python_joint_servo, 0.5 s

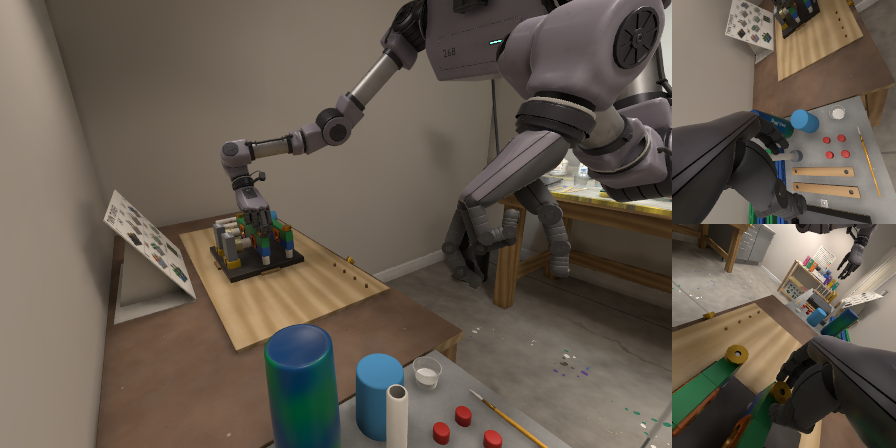R joints 32 24 49 55 -98 -111, 484 -400 140, 1 0 -100, -10 99 0, 28, tips 15 25 124, 22 69 125, 5 68 125, -11 40 66, -27 37 59. L joints 9 20 119 31 -103 -49, 450 343 298, 4 38 -92, -52 80 30, 65, tips 15 -7 125, 24 -86 125, 5 -87 125, -11 -40 66, -27 -37 60. Torso joints 796. Base. Camera 772 510 466, -49 -81 -32, -84 53 -5
right.servo_j([0.563, 0.418, 0.864, 0.954, -1.703, -1.931])
right.gripper.move(0.028)
right.move_thumb(0.015, 0.025, 0.124)
right.move_index(0.022, 0.069, 0.125)
right.move_middle(0.005, 0.068, 0.125)
right.move_ring(-0.011, 0.040, 0.066)
right.move_little(-0.027, 0.037, 0.059)
left.servo_j([0.149, 0.351, 2.071, 0.537, -1.796, -0.860])
left.gripper.move(0.065)
left.move_thumb(0.015, -0.007, 0.125)
left.move_index(0.024, -0.086, 0.125)
left.move_middle(0.005, -0.087, 0.125)
left.move_ring(-0.011, -0.040, 0.066)
left.move_little(-0.027, -0.037, 0.060)
torso.move(0.796)
base.move(0.000, 0.000, 0.000)

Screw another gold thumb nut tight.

right.servo_j([0.628, 0.390, 0.766, 0.877, -1.750, -2.060])
right.gripper.move(0.007)
right.move_thumb(0.017, 0.048, 0.117)
right.move_index(0.021, 0.055, 0.122)
right.move_middle(0.005, 0.055, 0.121)
right.move_ring(-0.011, 0.040, 0.063)
right.move_little(-0.027, 0.038, 0.057)
left.servo_j([0.149, 0.353, 2.071, 0.541, -1.795, -0.858])
left.move_thumb(0.015, -0.007, 0.124)
left.move_index(0.024, -0.086, 0.126)
left.move_middle(0.005, -0.088, 0.125)
left.move_ring(-0.011, -0.040, 0.065)
